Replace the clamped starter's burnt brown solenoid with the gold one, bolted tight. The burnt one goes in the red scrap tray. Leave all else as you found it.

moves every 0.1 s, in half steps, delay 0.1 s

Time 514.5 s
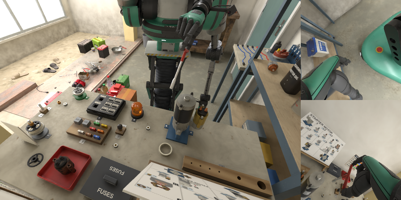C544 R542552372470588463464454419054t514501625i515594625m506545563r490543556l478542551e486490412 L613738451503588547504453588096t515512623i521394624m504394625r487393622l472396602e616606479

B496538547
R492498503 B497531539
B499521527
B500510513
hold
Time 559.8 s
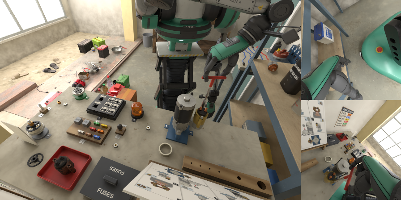C544 R558569352500600500400500499029t502516622i520576625m506544573r490541564l479539559e512512395 L628738461497588547493453588096t515512623i521394624m504394625r487393622l472396602e628606490

R500502503500510500500
hold
hold
R500498503500500500500
hold
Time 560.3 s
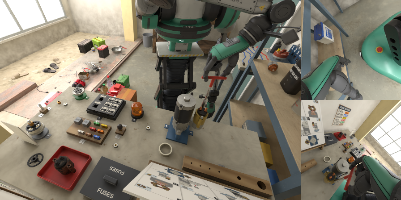C544 R558569352499600500400499500029t503516623i519576625m506544573r490541564l479539559e513512395 L628738461497588547493453588096t515512623i521394624m504394625r487393622l472396602e628606490

hold
hold
R500500503502490499500t511496502i497505500e488508494
R501500504502474499500t510492502i497509500m500500501r500500501e476510491
R499494506500470500500t507482502i496518501
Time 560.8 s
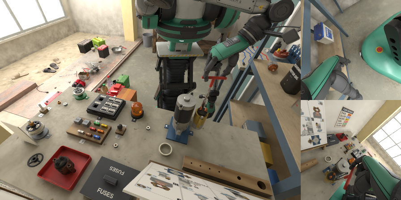C544 R558569352499600500401499490033t507514624i518579626m506544573r490541565l479539559e510513394 L628738461497588547493453588096t515512623i521394624m504394625r487393622l472396602e628606490

R500484503500474500500t506477500i497525499m500500501l500500501e486474508
R500472500499484498500t506479498m500500501e494468512
R500468500i499513496r500499501e497478510
R500480500t502495499i500505499
R499492498500494500500i500503499
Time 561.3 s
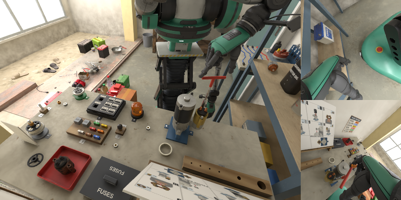C544 R558564353500600500403500477072t515488623i515605624m506544574r491540566l479539560e508507396 L628738461497588547493453588096t515512623i521394624m504394625r487393622l472396602e628606490

R499498498500458500500
R500498500500420500500
R500498503498404501500i500499500
R498498501498400501500
R500496500500400500500
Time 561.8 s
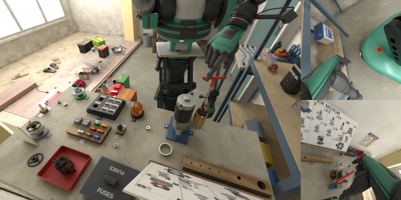C544 R558564353500600500438500421072t515488623i515605624m506544574r491540566l479539560e493504397 L628738461497588547493453588096t515512623i521394624m504394625r487393622l472396602e628606490

R500498500500400500500e406504508
R500500500498400501500
R497498500497400500500
R497500500499400498500e414536512
R497500500500400500500
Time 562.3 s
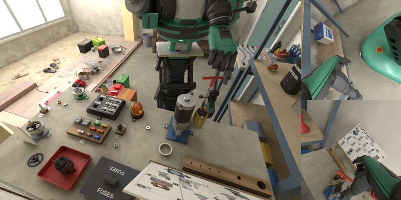C544 R558564353499600500527500404072t515488623i515606623m506544574r491540566l479539560e469509399 L628738461497588547493453588096t515512623i521394624m504394625r487393622l472396602e628606490

R499500498500402500500
R498500497500402500500
R498500497500402500500
R499502496502408499500e499548486
R500510497502442499500
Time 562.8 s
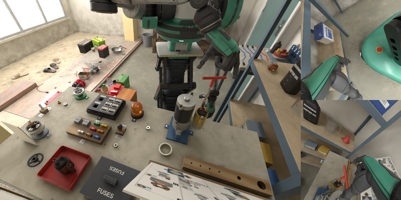C544 R558564353499600500592501461072t515488623i515606623m506544574r491540566l479539560e461522398 L628738461497588547493453588096t515512623i521394624m504394625r487393622l472396602e628606490

R502518499502478499500
R501514502
R498506501500500500500
R498500501
hold
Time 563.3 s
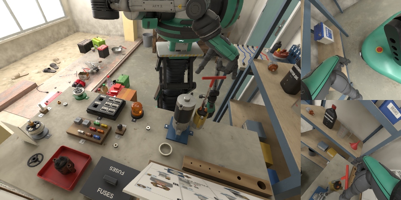C544 R558566353500600500596500471072t515488623i515606623m506544574r491540566l479539560e461525397 L628738461497588547493453588096t515512623i521394624m504394625r487393622l472396602e628606490

hold
hold
R500500500
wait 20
R501490502
R501484502
R501486502
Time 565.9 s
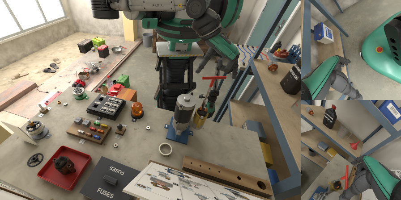C544 R558565353500600500596500471072t515488623i515606623m506544574r491540566l479539560e461524397 L628738461497588547493453588096t515512623i521394624m504394625r487393622l472396602e628606490

hold
hold
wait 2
R500500500500486500500t500505501i500488502
R500500500500472500500t500510501i500483502
R499500498500466500500t500512501i500483501
